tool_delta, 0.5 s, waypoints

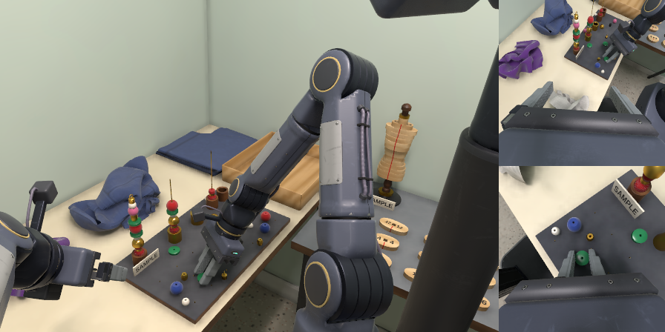R -87 677 657, -45 87 -22, -44 0 90, 26. L -245 461 452, 9 76 65, 99 0 -14, 110. Camera 1489, 2 51 86, 100 -3 0

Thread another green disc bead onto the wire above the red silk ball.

R528540435500500500495 L500500500
